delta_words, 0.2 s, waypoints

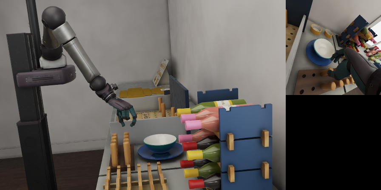R -104 398 1369, 9 99 -4, 89 -10 -44, 34, tips 15 22 124, 24 71 125, 6 71 125, -10 40 66, -22 39 59. Base. Camera 556, -2 19 98, 100 8 0

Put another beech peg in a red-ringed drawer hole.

R left 9 down 14 near 21 cw 1 close 1t500499500i499500500m500500500r500501499l500500500 B500500500
